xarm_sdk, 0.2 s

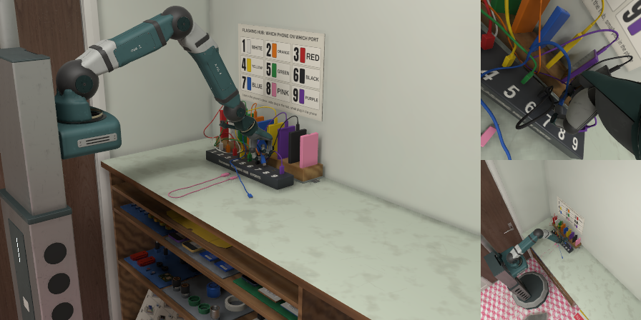R 695 -26 65, 5 -7 -100, 100 3 5, 5, tips 18 32 107, 18 59 108, 6 45 63. Base. Camera -550 -1573 732, 56 76 -32, 80 -60 -1
arm.set_servo_cartesian([695.2, -26.1, 64.8, 177.3, 3.9, 91.3])
arm.set_gripper_position(43)
arm.move_thumb(17.5, 32.5, 106.8)
arm.move_index(18.2, 59.2, 107.6)
arm.move_middle(6.3, 45.4, 62.7)
base.move(0.0, 0.0, 0.0)

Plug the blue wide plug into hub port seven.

arm.set_servo_cartesian([701.3, -21.5, 63.4, 177.0, 3.5, 91.3])
arm.set_gripper_position(0)
arm.move_thumb(18.4, 42.0, 102.2)
arm.move_index(20.0, 49.7, 102.2)
arm.move_middle(6.3, 45.4, 62.6)
